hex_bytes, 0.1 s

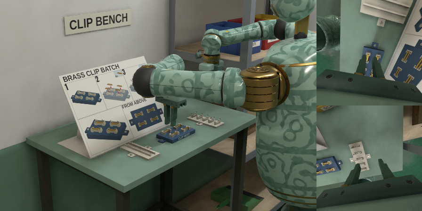R 219 537 1713, 1 100 1, 67 -1 74, 52. L 46 585 1475, -1 100 0, -74 -1 67, 18. Base. Camera 661, 0 33 94, 100 0 0

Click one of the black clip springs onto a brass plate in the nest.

7797A58698008008008639208227E880A7F3802D5F800800800
